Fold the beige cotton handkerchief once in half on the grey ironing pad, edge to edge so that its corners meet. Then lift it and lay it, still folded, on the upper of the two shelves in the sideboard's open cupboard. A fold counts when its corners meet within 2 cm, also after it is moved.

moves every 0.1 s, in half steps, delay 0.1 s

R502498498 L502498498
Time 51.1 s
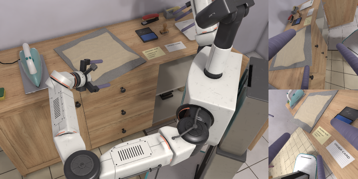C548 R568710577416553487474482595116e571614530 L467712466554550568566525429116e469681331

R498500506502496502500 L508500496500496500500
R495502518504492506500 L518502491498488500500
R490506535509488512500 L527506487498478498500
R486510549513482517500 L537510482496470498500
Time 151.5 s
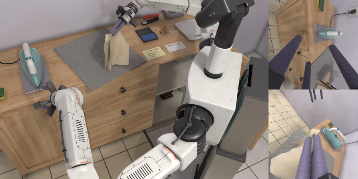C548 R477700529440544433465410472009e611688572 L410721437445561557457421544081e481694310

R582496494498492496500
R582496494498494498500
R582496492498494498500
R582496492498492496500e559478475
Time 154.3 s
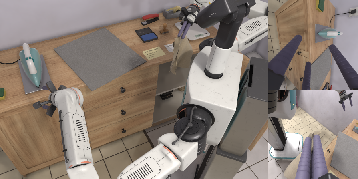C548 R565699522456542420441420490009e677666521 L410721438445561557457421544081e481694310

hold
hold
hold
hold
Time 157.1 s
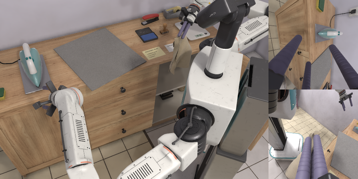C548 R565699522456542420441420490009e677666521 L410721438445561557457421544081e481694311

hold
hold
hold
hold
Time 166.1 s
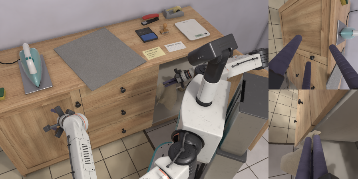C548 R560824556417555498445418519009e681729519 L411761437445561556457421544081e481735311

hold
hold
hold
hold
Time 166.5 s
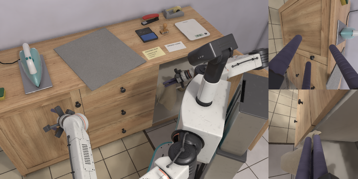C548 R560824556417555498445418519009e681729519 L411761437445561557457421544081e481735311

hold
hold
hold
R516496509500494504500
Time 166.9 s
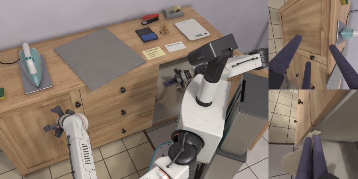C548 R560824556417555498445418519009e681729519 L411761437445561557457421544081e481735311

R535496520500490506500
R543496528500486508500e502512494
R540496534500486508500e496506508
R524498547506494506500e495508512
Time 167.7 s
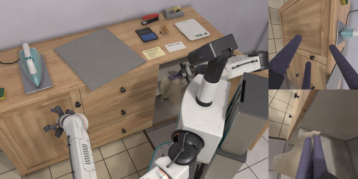C548 R569824573413549498451413507009e681733519 L411761437445561557457421544081e481735311

R487504557518512501500
R489502557518512501500
R489500557518512503500
R489500559518512503500
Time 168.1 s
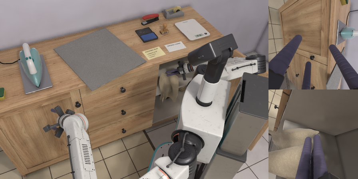C548 R567825584413547510452412500009e680740519 L411761438445561557457421544081e481735311

R487502557518512503500
R487504557518512503500
R488504553516512503500
R491514532508510502500
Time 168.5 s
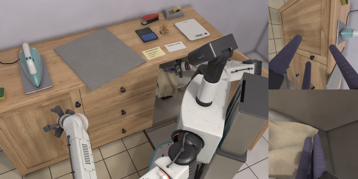C548 R563826599413542525454411491009e677750520 L411761438445561556457421544081e481735311

R493526512500506500500
R494530496494502500500
R495532484490502500500
R497534480490502500500
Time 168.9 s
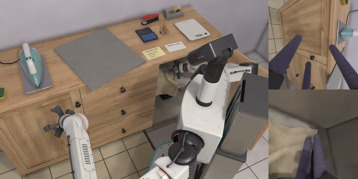C548 R562832601414542528455411494009e675756521 L411761438445561556457421544081e481735311

R497532480490500500500
R497532480488498501500
R497532480488500501500
R499532480488500501500
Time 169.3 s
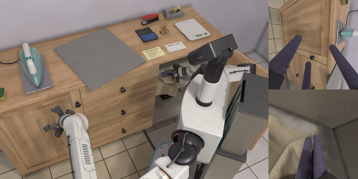C548 R561840597413544524455411501009e673758522 L411761437445561556457421544081e481735311

R497532480490500500500
R497530482490500500500
R497526486490500500500
R498514490
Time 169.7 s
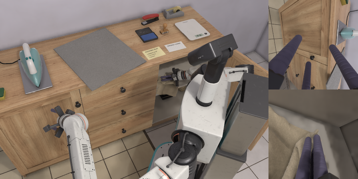C548 R560848593413545521456411509009e672761523 L411761437445561556457421544081e481735311

hold
hold
hold
hold
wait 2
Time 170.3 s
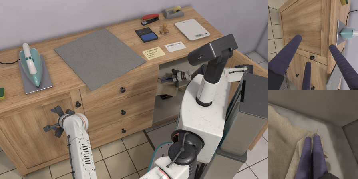C548 R560849592413545520456411510009e671762524 L411761437445561556457421544081e481735311

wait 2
R502502498
R500506496
R500508494
R500508494500498500500
R500510494
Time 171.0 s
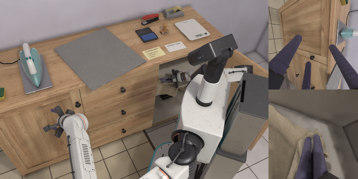C548 R560850592413545520456411510009e671763523 L411761437445561557457421544081e481735311

R500510496
R502512496
R502498498
hold
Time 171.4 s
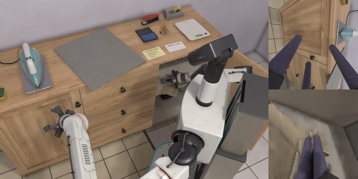C548 R559851591413545520456411509009e670764523 L411761437445561557457421544081e481735311

hold
hold
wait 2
R500502500
R500506498500500500512
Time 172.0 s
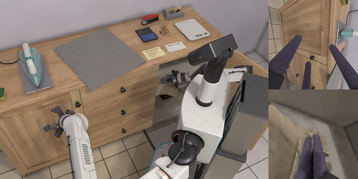C548 R560851591413545519456411510009e671763523 L411761437445561557457421544081e481735311

hold
R502504498
hold
R504508502498502498518
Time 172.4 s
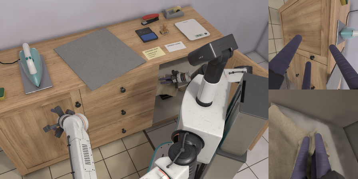C548 R559851591413545519456410509019e671764523 L411761437445561557457421544081e481735311

R502504508
R505506516498502498522
R503504520498500498500
R505506522498500496521
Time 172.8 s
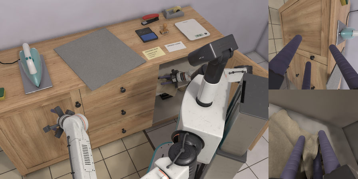C548 R559849592412544520457410509051e670763524 L410761437445561557457421544081e481735311

R505504522
R507506520496502498521
R503502520
R505504520496502498522
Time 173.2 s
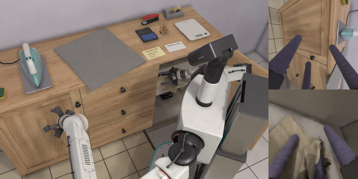C548 R559847596413544519456410508086e669762526 L410761437445561557457421544081e481735311

R503502520
R505504518496502498509
R503502520
R501500518
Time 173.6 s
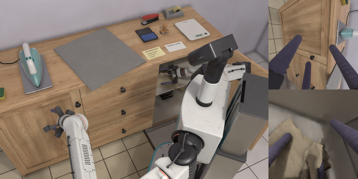C548 R559846600413545520456411508111e668761529 L410761437445561557457421544081e481735311

R501500512
hold
hold
hold
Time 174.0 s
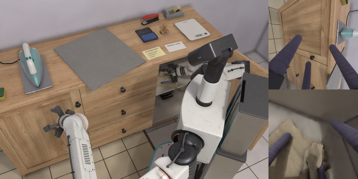C548 R559846603413545520455411509113e668760530 L411761437445561557457421544081e481735311

R502496502492500502494
R502492504486500503481
R502496506488500503500
R504498510490500502481
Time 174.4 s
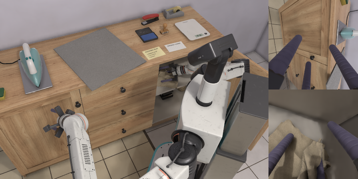C548 R559845604413545517457411514094e667759532 L411761438445561556457421544081e481735311

R506502510
R506504510498500500488
R506506510500500500500
R507506512502500500494
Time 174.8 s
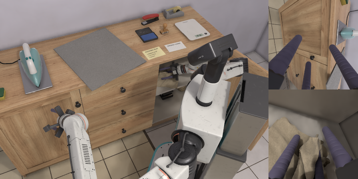C548 R560846606412545515457411517067e666758534 L411761438445561556457421544081e481735311

R504506510504500500500
R504506508506500498500
R504504504510500498500
R502504500512500497500
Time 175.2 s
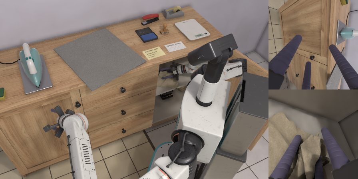C548 R562848608413546517456411514061e665760534 L411761438445561556457421544081e481735310

R502504498512500497500
R502502498512500497500
R500502498514500497500
R500504498512500497500
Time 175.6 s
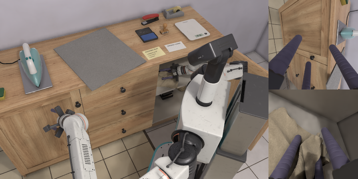C548 R562848608413545521455411505061e666762532 L411761437445561557457421544081e481735311

R502506498508500498500
R502506500
hold
hold
R502508502494500500500
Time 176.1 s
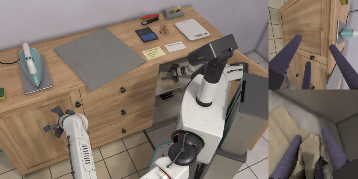C548 R561848608414545523454411502061e666763530 L411761437445561557457421544081e481735311

R502508502488500501503
R502508502492500500500
R502506502498502500512
R502504504
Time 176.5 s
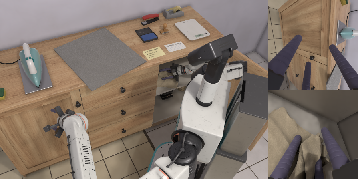C548 R561848608413545520456411507065e665762532 L411761437445561557457421544081e481735311

R504506502500504498510
R504504506
R504508506500504498509
R504506510500504498500
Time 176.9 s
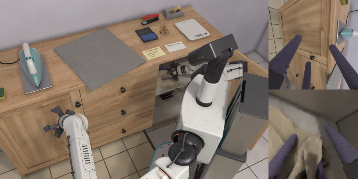C548 R561847610413545522456411509086e665762532 L411761437445561557457421544081e481735311

R504506508500504498510
R506504510
R506508508500502498510
R506506510500504498500
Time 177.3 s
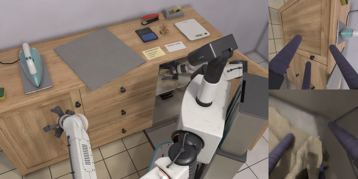C548 R562846612414545523456411510103e665762533 L410761437445561557457421544081e481735311

R506508506500502498506
R504506510500502498500
R504506510
R504506508500502498500
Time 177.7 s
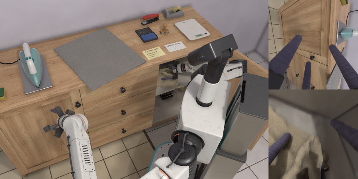C548 R562846614414545524456411511114e665761533 L410761437445561557457421544081e481735311

hold
R504506500500502500500
hold
hold
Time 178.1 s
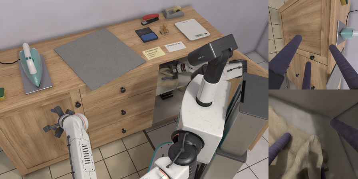C548 R562846614414545525457411512114e665761534 L411761437445561557457421544081e481735311

R504502502494500500491
R504498506490500500478
R506498508490502502500
R506498510492500502485
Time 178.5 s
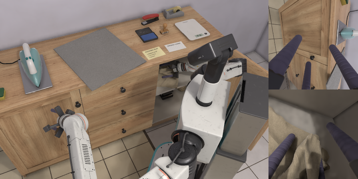C548 R563846615414546523457411515092e664760535 L410761438445561556457421544081e481735311

R506502510
R507504512500500500486
R508506510
R508506510502500500494
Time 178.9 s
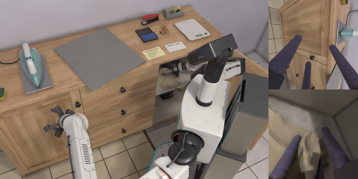C548 R564847618414545522458411518063e663760537 L411761438445561556457421544081e481735311

R507506512
R506506510502500500500
R504504504508500498500
R504504500512502495500
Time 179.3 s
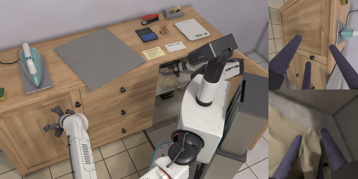C548 R566848620414545522458411516057e661762537 L411761438445561556457421544081e481735310

R502504498510502498500
R502506498504500500504
hold
R502504500500500498513
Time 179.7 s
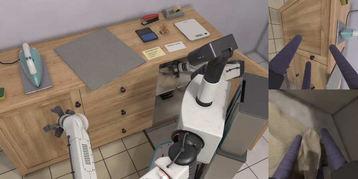C548 R566849620414545526457411511057e662764535 L411761437445561557457421544081e481735311

R502504502500502498500
R506506504500506498510
R506504508500506498500
R506506506500504498511
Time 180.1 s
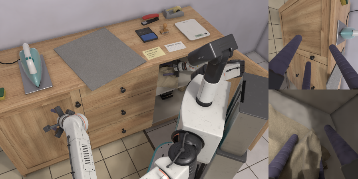C548 R566848621415545527457410512079e662763535 L411761437445561557457421544081e481735311

R506504510500506498500
R506508508500506498510
R506504510
R506508508500504498510
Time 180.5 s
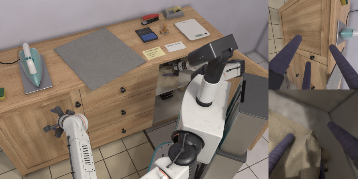C548 R566847623416545530458410514098e662763536 L410761437445561557457421544081e481735311

R506506510
R506508508500502498507
R508504510500504498500
R506506508
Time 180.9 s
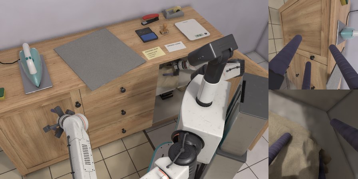C548 R566846625416545531458411515114e662762536 L410761437445561557457421544081e481735311

R506506506
hold
hold
hold
R504502502494502500491
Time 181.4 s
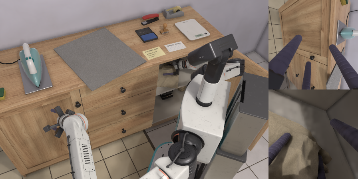C548 R567846626417545532458411515114e662762536 L411761437445561557457421544081e481735311

R506498504490502502478
R508500508490500502500
R508502508492500502466
R506502508
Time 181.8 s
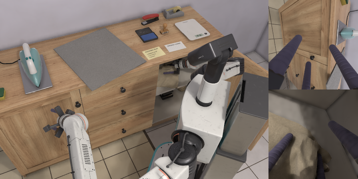C548 R568846627416546530459411520092e661761538 L411761438445561556457421544081e481735311

R508504510498498500487
R509504512e490512502
R508504510500498500486e492514500
R510506508e492508504
